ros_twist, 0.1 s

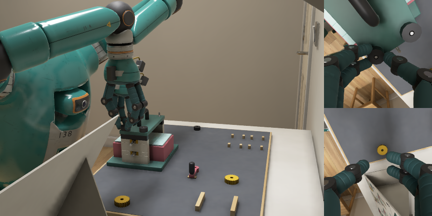R 433 -172 1010, 0 1 -100, 100 -9 0, 24, tips 0 -21 146, 12 20 146, -12 20 147. L 342 -20 940, 1 1 -100, 85 -52 0, 14, tips 0 16 145, 12 -16 146, -12 -15 146. Base. Camera 898 -932 1285, -42 87 -27, 90 43 -2

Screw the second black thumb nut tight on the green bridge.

right_twist: {linear: {x: 0.000, y: 0.000, z: 0.000}, angular: {x: 0.00, y: 0.00, z: 0.00}}
right_gripper: {position: 0.025}
right_thumb: {thumb_x: 0.000, thumb_y: 0.000, thumb_z: 0.000}
right_index: {index_x: 0.000, index_y: 0.000, index_z: 0.000}
right_middle: {middle_x: 0.000, middle_y: 0.000, middle_z: 0.000}
left_twist: {linear: {x: -0.004, y: -0.001, z: 0.003}, angular: {x: 0.00, y: 0.05, z: -2.06}}
left_gripper: {position: 0.000}
left_thumb: {thumb_x: 0.000, thumb_y: 0.000, thumb_z: 0.000}
left_index: {index_x: 0.000, index_y: 0.000, index_z: 0.000}
left_middle: {middle_x: 0.000, middle_y: 0.000, middle_z: 0.000}
cmd_vel: {linear: {x: 0.000, y: 0.000}, angular: {z: 0.00}}
